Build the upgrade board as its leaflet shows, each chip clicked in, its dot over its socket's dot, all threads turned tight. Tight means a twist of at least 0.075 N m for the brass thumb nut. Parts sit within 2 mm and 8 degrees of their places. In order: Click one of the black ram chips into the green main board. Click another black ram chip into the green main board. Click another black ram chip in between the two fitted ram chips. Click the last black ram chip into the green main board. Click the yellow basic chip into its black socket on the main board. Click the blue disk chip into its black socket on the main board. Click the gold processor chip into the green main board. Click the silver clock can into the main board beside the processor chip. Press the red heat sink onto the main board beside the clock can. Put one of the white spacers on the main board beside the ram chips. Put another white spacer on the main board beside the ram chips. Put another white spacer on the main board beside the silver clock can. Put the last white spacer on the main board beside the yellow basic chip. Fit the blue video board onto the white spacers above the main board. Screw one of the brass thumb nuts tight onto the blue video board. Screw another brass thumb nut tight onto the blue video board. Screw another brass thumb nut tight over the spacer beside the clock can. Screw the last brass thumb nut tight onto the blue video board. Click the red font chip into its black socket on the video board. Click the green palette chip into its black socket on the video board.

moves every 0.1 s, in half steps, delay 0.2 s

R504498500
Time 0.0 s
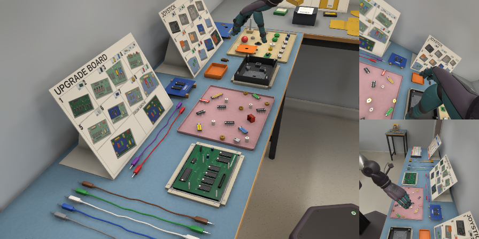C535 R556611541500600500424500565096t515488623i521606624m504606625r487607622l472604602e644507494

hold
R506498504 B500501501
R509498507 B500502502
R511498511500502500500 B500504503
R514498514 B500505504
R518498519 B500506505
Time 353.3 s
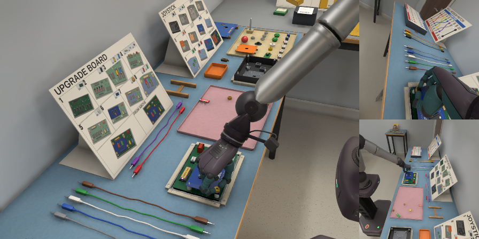C535 R518664410501600500412500452003t518533606i518559609m507544563r490541556l478541551e604552443

R506502502500550502500
R506502502500548502500
R506502502500546502500
R506502502500546500500
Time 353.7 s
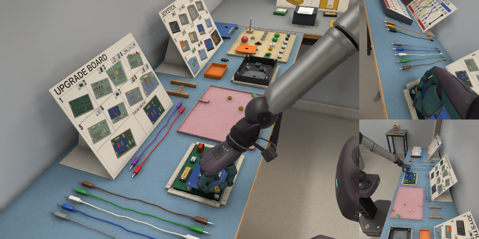C535 R518664410501600500402501478004t518533606i518559608m507545563r490543556l478541551e607550429

R506502502500544500500e519508411
R506502502500544500500
R506502502500552500500e519516411
R506502502500566500500e519526393
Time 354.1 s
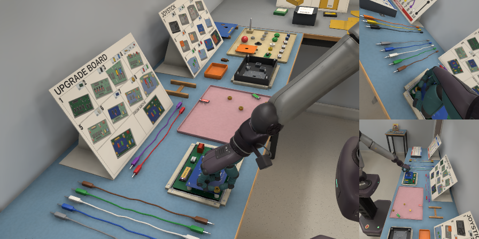C535 R518664410501600500400501505004t517533606i518559608m507545563r490543556l478541551e610551415

R506502502502582502500
R506502502502596502500e518552365
R506500500502616502500t501505498
R506500500502632502500
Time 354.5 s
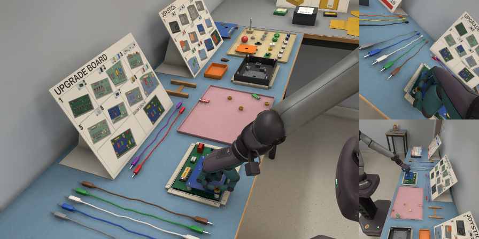C535 R519664411501600500410501544004t516534605i518559608m507545563r490543556l478541551e613556397

R504500496502644502500
R504500494502642502500t502503499i501494497
R502500494502626502500t501501500i500499500
R502502494500598502500t502498499i500502500
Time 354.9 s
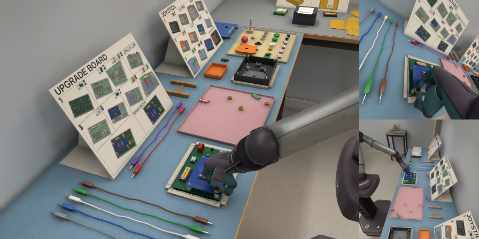C535 R520664411501600500464500593003t514534606i518558608m507545563r490543556l478541551e609569377

R500500496500562502500t502496499i499505500
Rt501494501i499506500
Rt500496500
R502498502t501499500i500504500m500499503r500498502l500499501
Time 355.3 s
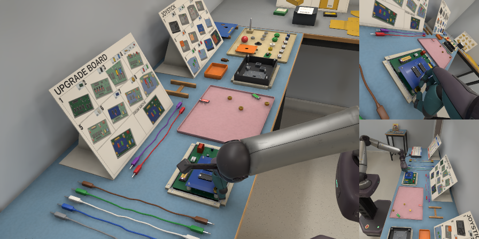C535 R520664410500600500506500600008t515530605i518562608m507545563r490543556l478541551e602577372

Rt502501500i500502500m500499506r500499504l501497503
Rt502501501r500497505l501498505
Rt501500501m499500506r500499506
Rm499500505
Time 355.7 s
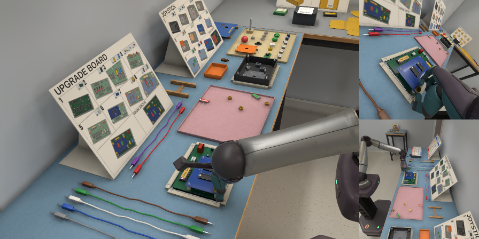C535 R520664410500600500508500600011t516529606i518565608m507544567r490542558l478539553e602578372

R500500502m500499505r500500504l500500502
R498502502
Rm500500502l500500502
Rr500500502
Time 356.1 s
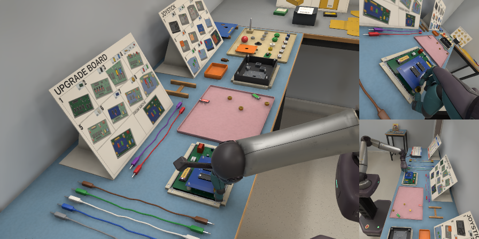C535 R520664410500600500508500600011t517529606i518566608m506543573r490540564l479539557e601578372

Rl500500502
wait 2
Rt500505500i500495500
hold
Ri500495500
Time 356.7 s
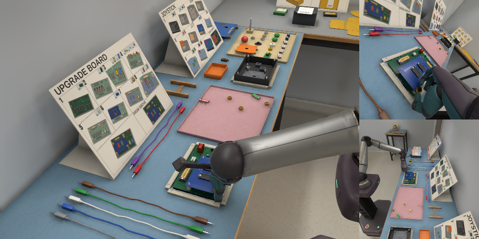C535 R519664410500600500507500600011t517529607i518566608m506544574r490540566l478539560e601578372

Rt501498500i501494500
Ri501494500
Ri500497499
Rt500502499i500498498m500500499r500500499
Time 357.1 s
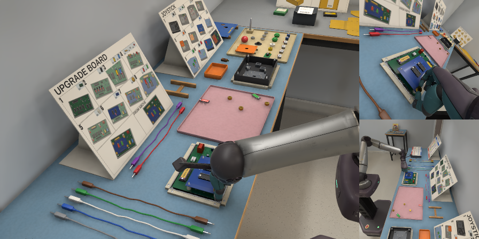C535 R519664410500600500507500600005t517531607i518560609m506544574r490540566l478539560e601578372

Rt500505498i501496497m500500497r500500497l501501498
Rt500507497i501494496
Rm500500497r500500497l501501497
Rt500506497i501492496m500500497r500500497
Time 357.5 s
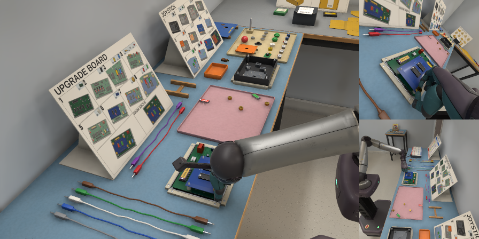C535 R519664410500600500508500600004t518532606i518558608m506544572r490540564l479540558e601578372

R502498500t500503499i501494498m500500497l500500498
Rt500502499i501495498m500500497r500500497l500500498
Rm500500497l500500498
Rm500500497r499501498l500500498
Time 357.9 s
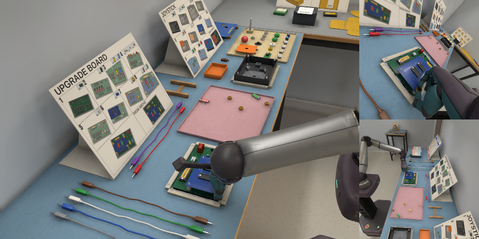C535 R519664410500600500507500600003t518533606i518559609m506544568r491540561l479540555e601578372

Rl500501498
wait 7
Rt501506497m500500501r500500501l500500501
Rt500500499i500503499m500500502r500500502
Rt500498500i501505500m500500503r500500503l500499502
Rt497498500i503504500m500500503l501499502
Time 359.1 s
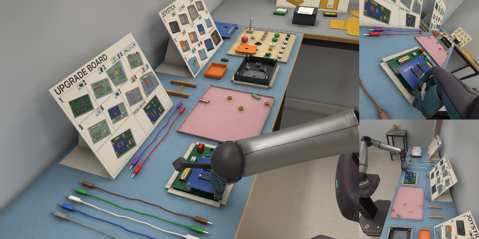C535 R519664410500600500507500600003t518533606i518559609m506544566r490541559l478541554e601578372

Rt493499500i507501500m500500503r500500503
Rt490501500i509497500l501500502
Rt491502500i508496500m500500502
Rt496504500i503494500r500500501
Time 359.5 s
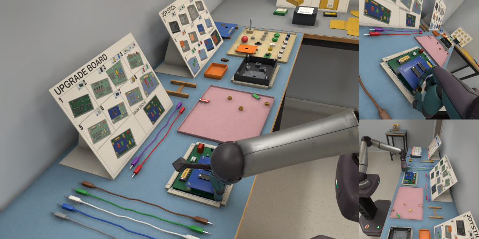C535 R519664410500600500507500600007t513531606i523563608m506544570r490541563l479540556e601578372

Rt502507499i497492498r500500501l500500501
Rt506510498i494490497m500500501
Rt508507498i495492497r500500501
Rm500500501
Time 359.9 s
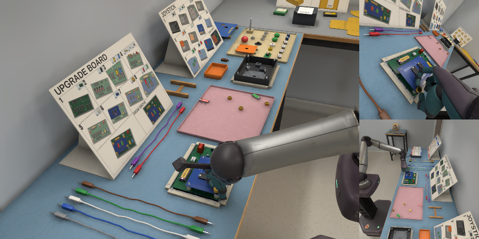C535 R519664410500600500507500600000t508536606i527556608m506544571r490541564l478540558e601578372

Ri496493496
Rt508506496i495494495l500500501
Rt509506496r500500501
Rt510506496i495493495m500500501
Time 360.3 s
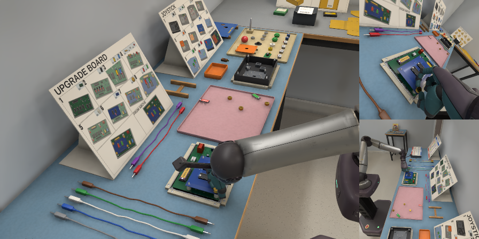C535 R519664410500600500507500600000t508536607i525556609m506544572r490541565l478540558e601578372

Rt511507496
Ri497492495
Rt509508496i499492496
Rt506498500i499501500
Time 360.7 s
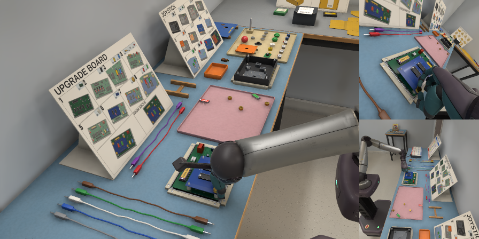C535 R520664410500600500507500600001t513535607i520558609m506543573r490541566l478540559e601578372

Ri500504500
Rt505496500i499506500
Rt500498499i501504499
Rt494499500i505501500
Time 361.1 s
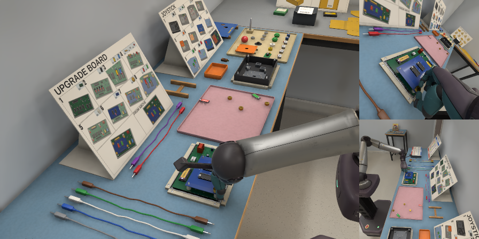C535 R519664410500600500507500600006t519532607i518562609m506544573r490541566l478540559e601578372

Rt490501500i509498500
Rt489502500i510496500
Rt494503500i506495500
Rt500506499i500493498
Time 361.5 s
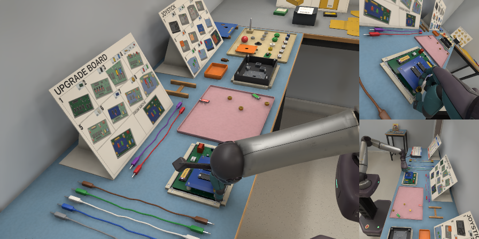C535 R519664410500600500508500600007t511531606i525562609m506544573r490541566l478540559e601578372

Rt505509498i495490497
Rt506510497i494490496
Rt506506498i495493497
Rt507506497
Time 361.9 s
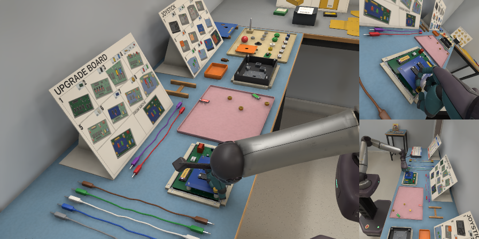C535 R519664410500600500508500600000t509536606i527556608m506544573r490541566l478540559e601578372

hold
Rt508506497i496493496
Rt509506496i496493495
Rt510506496i496493495
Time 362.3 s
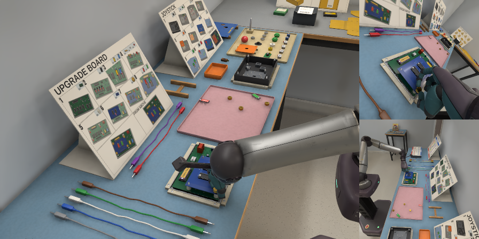C535 R519664410500600500507500600000t509536606i525557609m506544573r490541566l478540559e601578372

Rt511507496i497492495
Ri498492495
hold
Rt505505497i499495497
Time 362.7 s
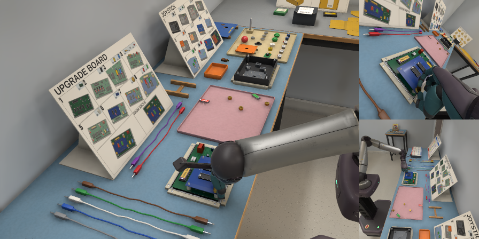C535 R520664410500600500507500600001t513534607i520558609m506544573r490541566l478540559e601578372

Rt505500499i499501499
Rt505496500i499505500
Ri499505500
hold
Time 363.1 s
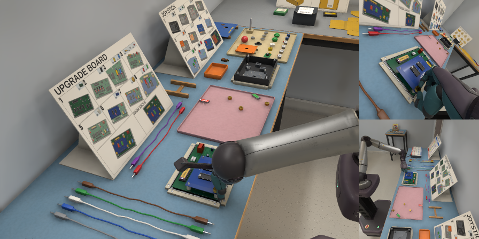C535 R520664410500600500507500600003t516534606i518560608m506544573r490541566l478540559e601578372

Rt500499500i500502500
Ri501501500
Ri500499500
Rt500499500i500501499m500500501
Rt499499500r500499500l501499501
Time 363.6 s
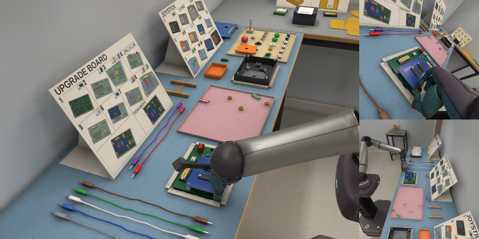C535 R519664410500600500508500600008t518530606i518564608m506543573r490541566l478540559e601578372

Rt499499500
Rt499498500i499502500
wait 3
R502488502
R502478506
R507466520
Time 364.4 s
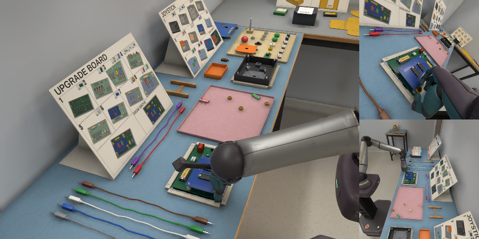C535 R519664410500600500508500600012t517528606i517566608m506544574r490540566l479539560e601578372

R512462539500498500500t500499500i500501500
R522464571500496500500
R530466596500494500500
R537472620500494500500
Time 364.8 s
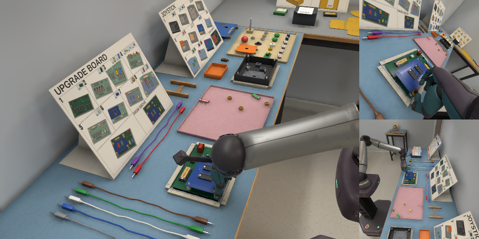C535 R520659415500600500507500600013t517527606i517567608m506544574r490540566l479539560e603574375

R542478630500492500500
R544484636500492500500
R545488638500492500500
R545492638500492500500
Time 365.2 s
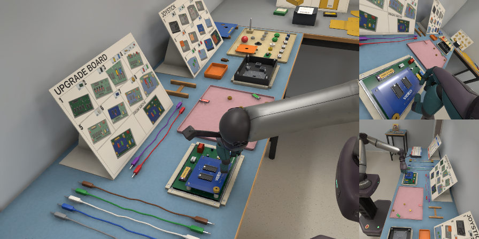C535 R526655432500600500503500600013t517527606i517567608m506544574r490540566l479539560e606566382

R545494640500494500500
R545498640500494500500
R545500640502492500500
R543502640502492500500
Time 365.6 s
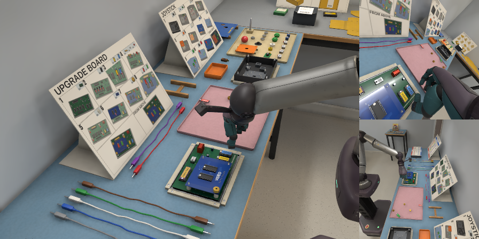C535 R532654454500600499499501600013t517527606i517567608m506544574r490540566l479539560e605561392

R545504638502492500500
R543508638500492500500
R545512638500492502500
R543516638
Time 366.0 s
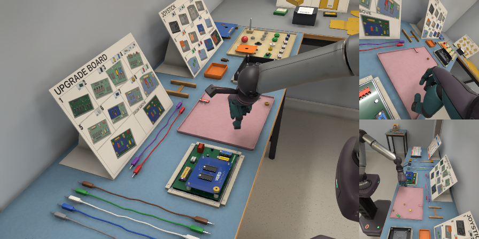C535 R539654477501600500494500600013t517527606i517567608m506544574r490540566l479539560e601557402

R544520636502494502500
R542526630502494500500
R537532618502494500500
R530540592500494500500
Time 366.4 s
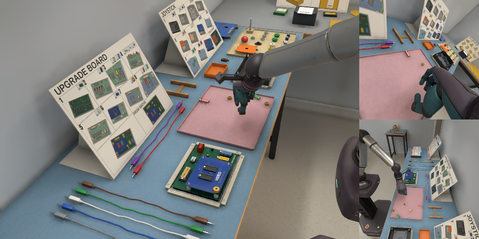C535 R546657499500600499491501600013t517527606i517567608m506544574r490540566l479539560e595556415

R522542565
R514536535
R507526516
R504516504
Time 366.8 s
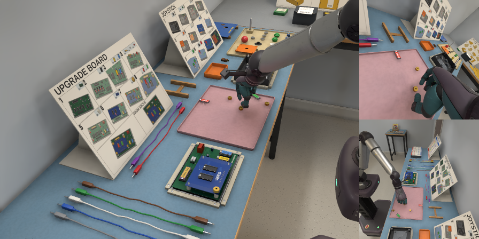C535 R550664513501600499488501599013t517527606i517567608m506544574r490540566l479539560e589558426

hold
hold
hold
hold
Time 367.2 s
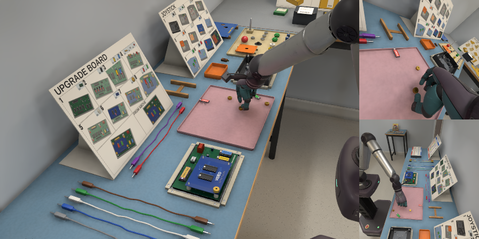C535 R551666514501600500488501599013t517527606i517567608m506544574r490540566l479539560e587559426

R502502500
R502506500500500502500
R502512500
R502514500
R502514500
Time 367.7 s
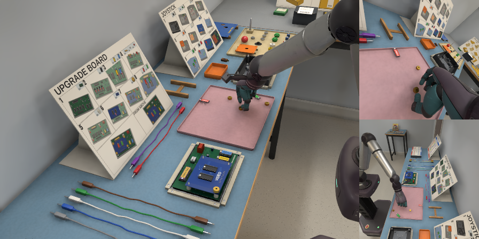C535 R550667514500600500487500599013t517527606i517567608m506544574r490540566l479539560e587559426

R502514500
R502514502
R502512502
R502510500
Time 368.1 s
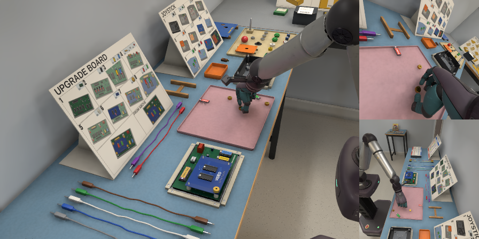C535 R550670514500600500488500599013t517527606i517567608m506544574r490540566l479539560e585560427

hold
hold
hold
Rt500505500i500495500
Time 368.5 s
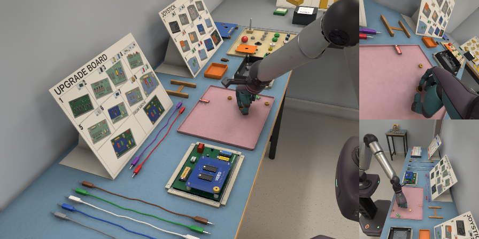C535 R550671514500600500487500599013t517527606i517567608m506544574r490540566l479539560e584561427

hold
Ri500495500
Ri501495500
Rt500501500i501495500
Rt500501500i501495500
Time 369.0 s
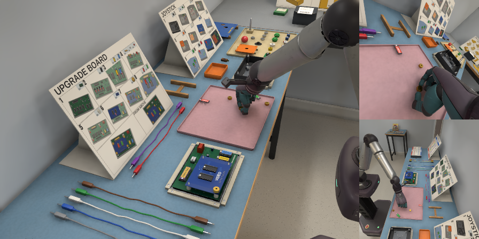C535 R550671514500600500487500599006t517532606i518562608m506543574r490540566l479539560e584561427

Rt500499500i500499499
Rt500502499i500498498m500500499r500500499l500500499
Rt501504498i501497497m500500497r500500497l500500497
Rl501500497
